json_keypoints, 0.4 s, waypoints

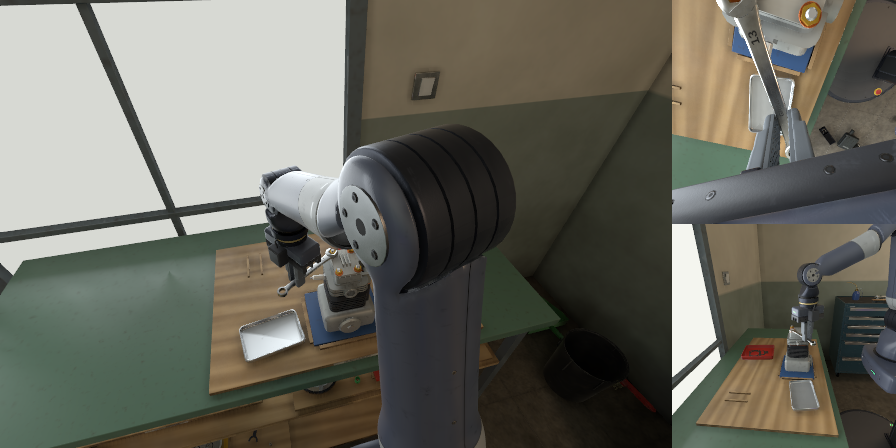R 463 110 232, -1 0 -100, -84 -54 1, 12. Base. Camera 23 134 757, 73 -18 -65, -24 -97 0
{"arm": {"points": [464.4, 110.9, 352.2, 476.4, 118.9, 232.0, 449.5, 101.7, 232.4]}, "base": [0.0, 0.0, 0.000]}

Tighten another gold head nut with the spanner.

{"arm": {"points": [507.5, 127.4, 350.9, 516.2, 128.3, 230.8, 496.5, 125.0, 231.0]}, "base": [0.1, 0.0, 0.000]}
